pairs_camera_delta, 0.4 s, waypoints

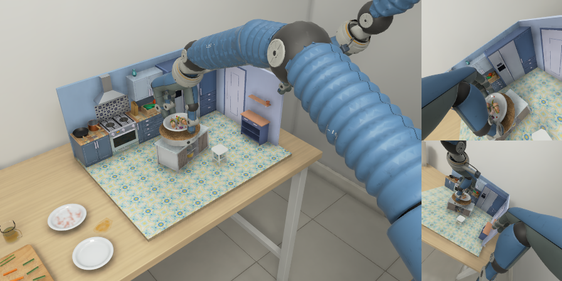R 295 -131 1196, 1 81 58, -64 -44 63, 154, tips 26 -17 196, 37 167 199, 7 168 200, -22 168 194. L -105 -75 1297, 0 81 59, 64 45 -62, 100, tips 27 -10 198, 41 -136 200, 11 -136 199, -19 -68 91. Camera 859, -1 -81 -58

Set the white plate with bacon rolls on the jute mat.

R: position x=+0 y=+0 z=+0 | L: position x=+0 y=+6 z=+3 rotation rx=+0.1 ry=+0.0 rz=+0.1 grip=-15 thumb thumb_x=+0 thumb_y=-12 thumb_z=+0 index index_x=-1 index_y=+5 index_z=+0 middle middle_x=+0 middle_y=+7 middle_z=-1 ring ring_x=+0 ring_y=+0 ring_z=+0
